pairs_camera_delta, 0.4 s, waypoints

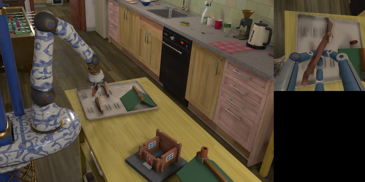R -235 -37 1645, -4 48 87, 99 15 -4, 15, tips 0 -17 146, 13 8 145, -11 8 145. Base. Camera 900, 4 -88 -47

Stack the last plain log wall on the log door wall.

position x=+82 y=+33 z=-99 rotation rx=-1.1 ry=+23.1 rz=+12.5 grip=-15 thumb thumb_x=+0 thumb_y=+5 thumb_z=-2 index index_x=+0 index_y=-3 index_z=+0 middle middle_x=+1 middle_y=-3 middle_z=-1 | base forward=+0 left=+0 turn_left=+0.0
